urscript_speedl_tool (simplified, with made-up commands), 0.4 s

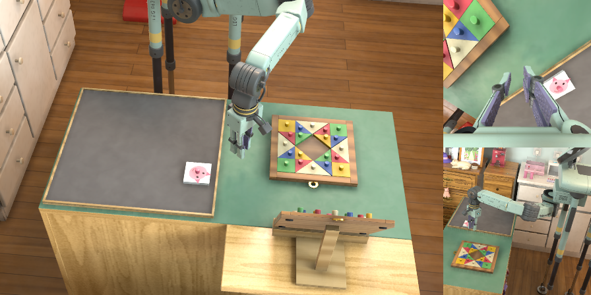R 88 1204 1073, 0 100 1, -71 0 -71, 24. Base. Camera 2022, 2 75 66, 100 -3 0

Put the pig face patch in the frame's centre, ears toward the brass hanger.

speedl(in_tool([-0.105, 0.222, 0.005, 0.00, 0.00, 0.00]), a=5)
rq_move(204)
set_base([0.000, 0.000, 0.000])
